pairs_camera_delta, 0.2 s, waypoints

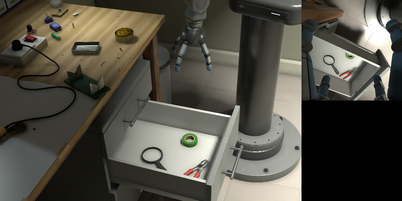R 157 -162 1676, -2 78 63, 76 42 -50, 150, tips 0 -86 147, 86 0 147, 0 86 147, -86 0 147. Camera 1517, -7 -78 -62

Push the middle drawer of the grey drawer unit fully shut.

position x=+40 y=+51 z=-40 rotation rx=+1.2 ry=+0.5 rz=+7.3
